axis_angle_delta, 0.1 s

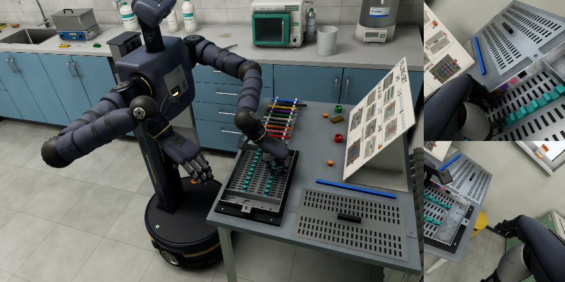R 455 -400 1084, 0 0 -100, 100 0 0, 96, tips 15 -12 123, 21 106 124, 4 106 125, -13 107 122, -28 104 102. L 607 -145 913, 0 -1 -100, -98 -18 0, 8, tips 14 -31 123, 15 -65 126, 6 -44 74, -10 -40 66, -21 -39 59. Base. Camera 913 -904 1707, -47 63 -61, 85 51 -13

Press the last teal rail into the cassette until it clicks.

right position: 0.5 -0.1 -0.2; rotation: 0.23 0.97 0.04 0.3
left position: 0.3 0.1 -1.8; rotation: 0.92 -0.17 0.35 0.9; gripper: 1.3; thumb: 0.3 0.5 0.3; index: 0.0 0.0 0.0; middle: 0.0 0.0 0.0; ring: 0.0 0.0 0.0; little: 0.0 0.0 0.0
base: 0.0 0.0 0.0
